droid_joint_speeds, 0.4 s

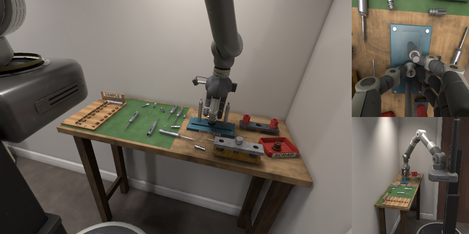R joints 53 54 11 94 -19 38 -44, 477 -400 887, 4 5 -100, 99 -10 4, 17, tips 0 -20 175, 30 15 177, 0 20 178, -30 15 177. Torso joints 886. Base. Camera -189 -354 1254, 85 14 -51, 18 -98 2

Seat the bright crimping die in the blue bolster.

[0.06, 0.03, 0.03, 0.06, 0.05, -0.18, 0.01, 0.98, 0.000, 0.000, 0.000, 0.000, 0.000, 0.000, 0.000, 0.000, 0.000, 0.000, 0.000, 0.000, 0.000, 0.000, 0.000, 0.000]
